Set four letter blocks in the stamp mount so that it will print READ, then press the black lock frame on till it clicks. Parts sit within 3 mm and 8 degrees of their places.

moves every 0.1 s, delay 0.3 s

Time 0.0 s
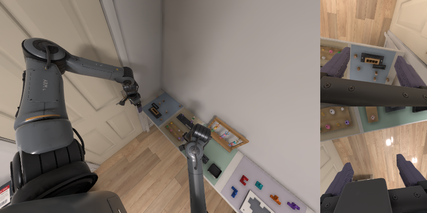C555 R543664297500600500566500425094e533636213 L454661368500600500434500575094e403546338

hold
B500501498
B500504491
B499509482
B499513473
B499517464
B499520456
B499524449
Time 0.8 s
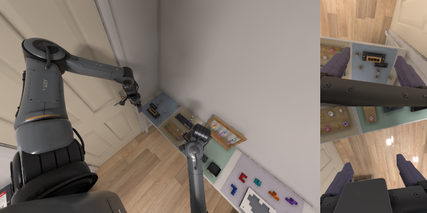C555 R544664296500600500564500423094e532636213 L457661369500600500436500577094e405546341

B499527443
B499530437
B499532431
B500534427
B500536424
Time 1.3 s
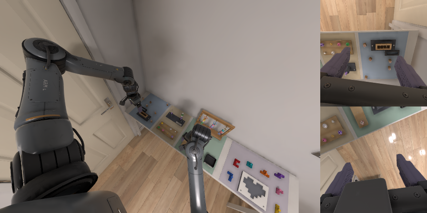C555 R542671296500600500562500421094e527643212 L457668371500600500438500579094e405552345

B499537422
B499538420
B500538420
B500537421
B499536422
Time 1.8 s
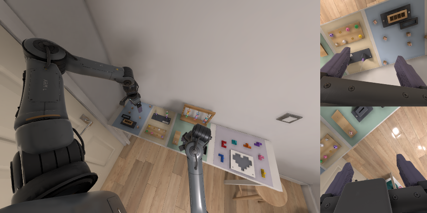C555 R551672289500600500561500421094e535644205 L466669365500600500439500579094e414554339

B499535425
B499533429
B499531434
B499529439
B500526446
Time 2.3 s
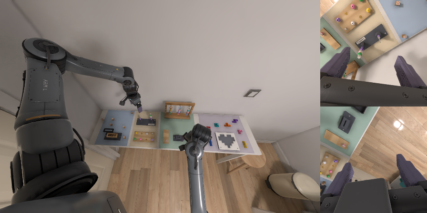C555 R542672293500600500562500422094e529644209 L457669368500600500438500578094e405554341

B500522453
B499518460
B499515468
B499511477
B499507486
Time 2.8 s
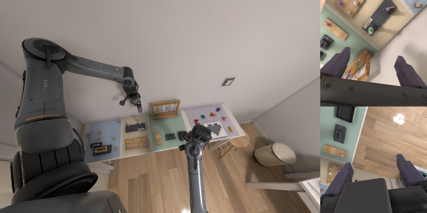C554 R546667293500600500563500422094e533639209 L460664367500600500438500578094e409548340

hold
hold
hold
hold
hold
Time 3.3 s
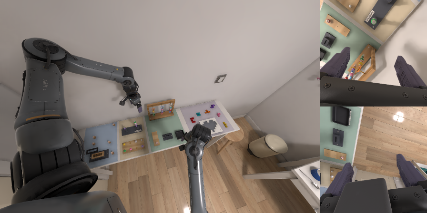C555 R545668293500600500565500424094e534640209 L456665364500600500435500576094e405550335

L491502497500499500460
L481505494500498500460
L472509491500498500460e473510489
L465511489500497500500e476500487
L460512487500496500460e487484488
L457513486500496501460e494477490
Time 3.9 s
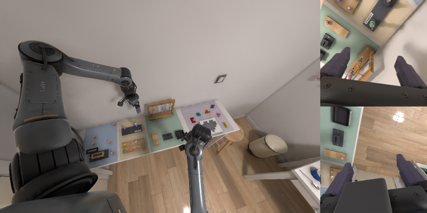C555 R545668293500600500565500424094e534640209 L450667363500600500433500575089e397553332

L452514484499496501500e495479490
L449516483499495500500e494483490
L447517483500495500500e496487492
L447517482500495501500
L447517483500495501500
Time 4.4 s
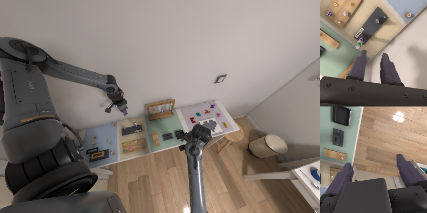C555 R545669293500600500565500424094e534641209 L427674355500600499428500569027e392544326

L447518483500495500500
L447518483499495500500
L448519483499495501500e498508502
L449519483500495501500e499512504
L448520483500495500500
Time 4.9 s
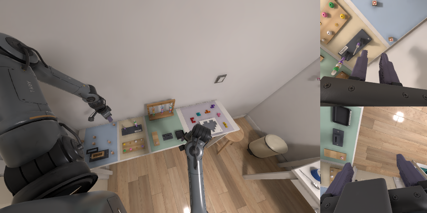C555 R545668293500600500565500424094e534640209 L398684346500600499422500562027e389543324

L448520483500495500500
L449521483500495501500
L450522484500495501500
L451524484500495500500
L451525484500495500500
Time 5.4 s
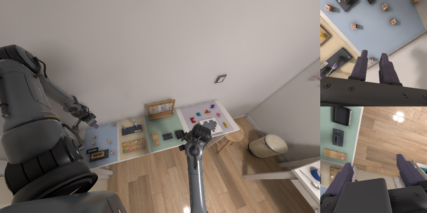C555 R545668293500600500565500424094e534640209 L369695337499600498416500554027e386553325

L452526484500495500500
L453529484500495501500
L455532485500495501500
L463533488500495500500
L472531491500496500500
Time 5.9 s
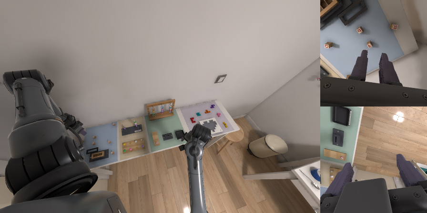C555 R545668293500600500565500424094e534640209 L342709328499600497411500546027e379576321

L482527494500497501500
L491522497500497501500
L496514500
hold
hold
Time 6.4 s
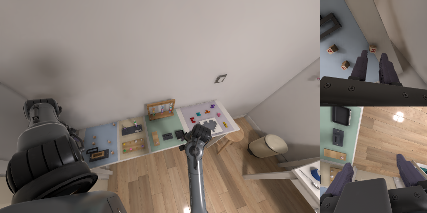C555 R545668293500600500565500424094e534640209 L326725323499600496408501539027e375599310

hold
L501502500
L503510500503502499500
L505518501505504499500
L504519499
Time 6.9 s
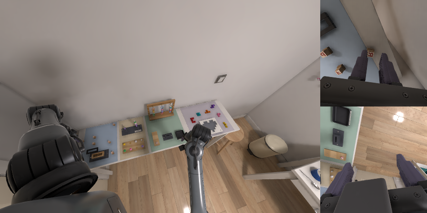C555 R545668293500600500565500424094e534640209 L325728323499600496408500538027e375601309

L502515500
L500510501
L499506500
hold
L500500500
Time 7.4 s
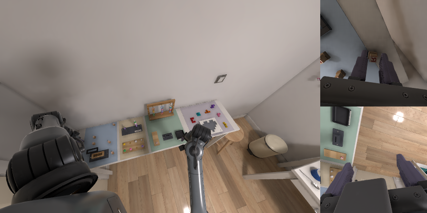C555 R545668293500600500565500424094e534640209 L327736323500600501409499541027e376610302

L500500500500500499473
hold
L500501499500500500500
hold
hold
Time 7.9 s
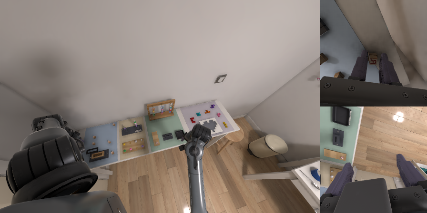C555 R545668293500600500565500424094e534640209 L327737323500600501409500541027e376611301

hold
hold
hold
L500491500
L501482500500501500500
L502476500500505500500
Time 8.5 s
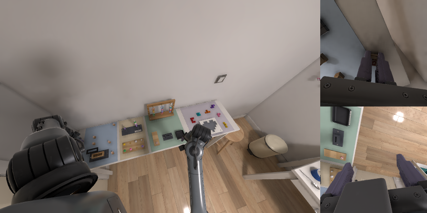C555 R545668293500600500565500424094e534640209 L327737323500600501409500541014e376611301

L508475496499510500500
L520477489498514501500
L531482484498517501500
L540490479498519500500
L545497475498520500500
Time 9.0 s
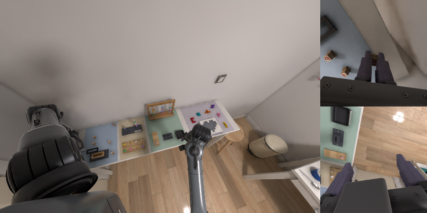C555 R545668293500600500565500424094e534640209 L329726321499600501414499551014e376594313

L546500475498520501500
L546501476498520501500
L546501477499520501500
L545501477499520501500
L542500479499519501500
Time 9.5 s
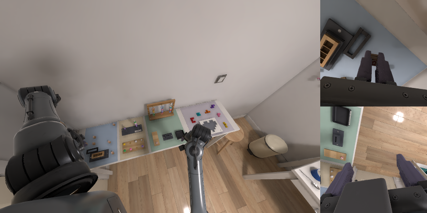C555 R545668293500600500565500424094e534640209 L352722309497600498438500579014e379581320

L537501481499517502500
L530504484499514501500
L523507488499510500500
L511509494500505500500
L503510499500502500500
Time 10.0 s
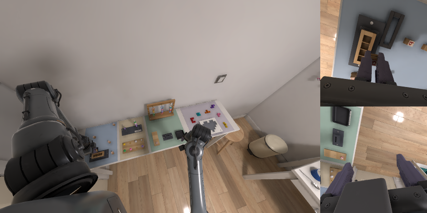C555 R545668293500600500565500424094e534640209 L375723298494600498469500595014e380581321

L500507500
L500504500
hold
hold
L500500501
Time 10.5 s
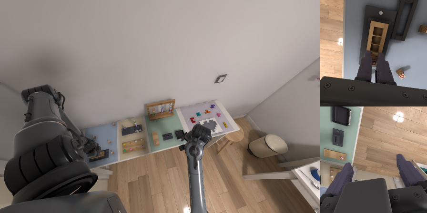C555 R545668293500600500565500424094e534640209 L379727295494600498477500597014e380585320

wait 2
L500502500501500500500
L500504501
L500506500
L501506501
L501505500
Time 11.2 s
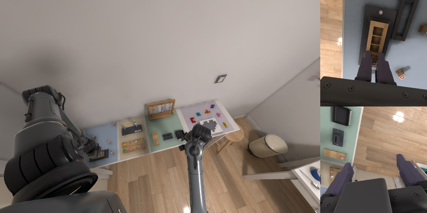C555 R545668293500600500565500424094e534640209 L379728296494600499477500597014e380586320

L500505500
L500506500
L500504500
L500500500
hold
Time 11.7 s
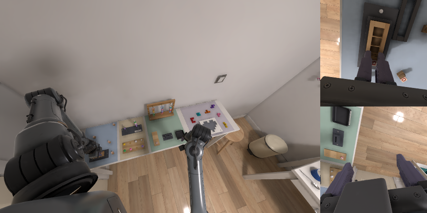C555 R545668293500600500565500424094e534640209 L379731296494600499477500597014e380589319

hold
hold
hold
hold
L500500500500500500513
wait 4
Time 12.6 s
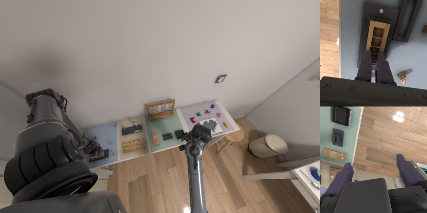C555 R545668293500600500565500424094e534640209 L379731296494600499476500597019e380589319

hold
L500493500
L501486500500499499500
L506483501501495499500
L515485501501490499500
L528490503500485498500
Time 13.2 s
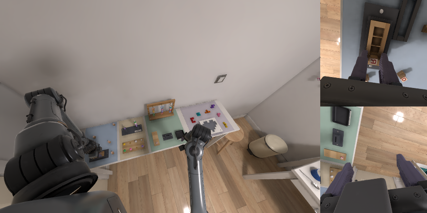C555 R545668293500600500565500424094e534640209 L380728296494600499476500597027e380586320

L536495505500482497500
L536501505501482497500
L530506503501485498500
L521510502501488498500
L511511501501492499500
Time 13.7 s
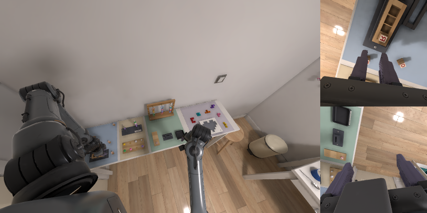C555 R545668293500600500565500424094e534640209 L394724298498600499450500587027e381583322

L504507501500496500500
hold
hold
hold
L499509500500503500500
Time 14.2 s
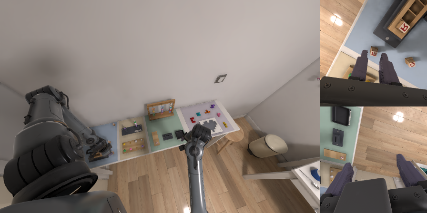C555 R545668293500600500565500424094e534640209 L400728298500600500439500579027e382587321

L499518500500506500500
L500519499
L500515500
L500510500
L500506499
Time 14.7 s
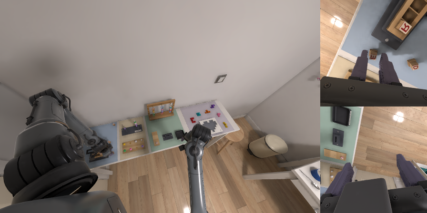C555 R545668293500600500565500424094e534640209 L400734298500600500443500582027e382593320

hold
hold
L500500500500500500473
hold
hold
hold
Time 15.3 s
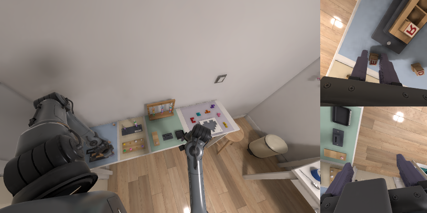C555 R545668293500600500565500424094e534640209 L400737298500600500443500582027e383595319

hold
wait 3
L500491500
L499482500500501500500
L496476501500504500500
L492475499500508499500
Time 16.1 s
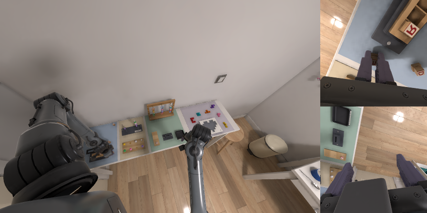C555 R545668293500600500565500424094e534640209 L400736298500600500443500582014e382594320

L478478496500512500500
L465483494500514500500
L459491494500514500500
L459498494500514500500
L466504495500512500500
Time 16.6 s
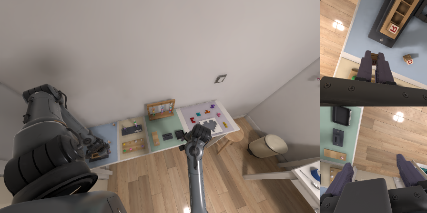C555 R545668293500600500565500424094e534640209 L393724297500600500456500590014e380582321

L475507496500509500500
L487509497
L496510499500501500500
L500508500
L501504501
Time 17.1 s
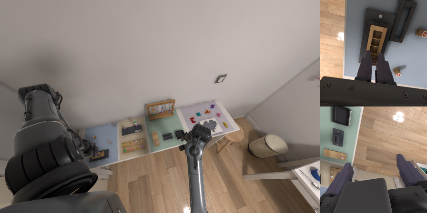C555 R545668293500600500565500424094e534640209 L375725294500600500476500597014e379584320

L501502501
hold
L500500500
hold
hold
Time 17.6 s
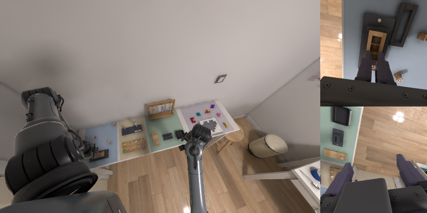C555 R545668293500600500565500424094e534640209 L375728295500600500476500597014e379586319

L500501500
L500503500
L501504500
L501505500
L500506500
L500506500
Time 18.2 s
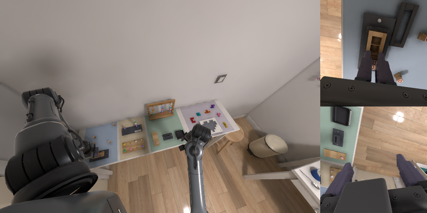C555 R545668293500600500565500424094e534640209 L375729295500600500476500597014e379587319

L500505501
L500503501
hold
L500500500
hold
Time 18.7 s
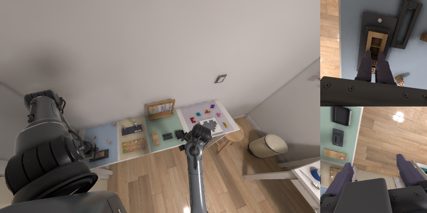C555 R545668293500600500565500424094e534640209 L375731295500600500476500597014e379589318

hold
hold
hold
hold
L500500500500500500513
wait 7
L500493500
L501485501501499500500
L502483511501494499500
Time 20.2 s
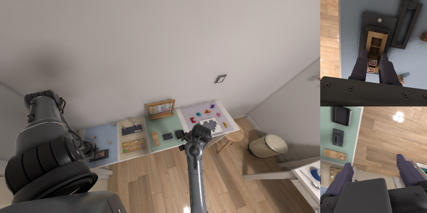C555 R545668293500600500565500424094e534640209 L375731295500600500476500597027e379589318

L505485523502489499500
L509489538503483499500
L511495549504479498500
L512499556504477498500
L513500558504476499500
